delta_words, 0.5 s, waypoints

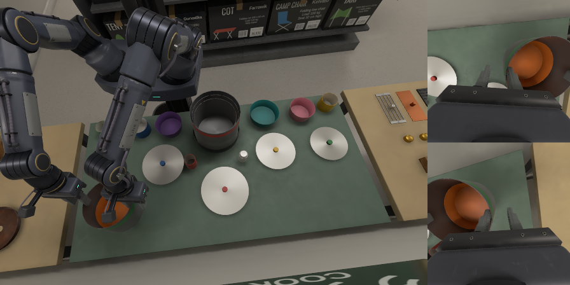R -464 651 82, 0 96 -26, -100 1 5, 38. L -275 650 71, -3 96 -26, -100 -1 7, 37. Base. Camera 831, -4 92 40, 100 4 0

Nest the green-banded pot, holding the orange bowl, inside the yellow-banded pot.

R right 78 up 55 away 82 cw 1 tipleft 1 close 2 L right 91 up 55 away 82 ccw 1 tipright 1 close 2 B500500500
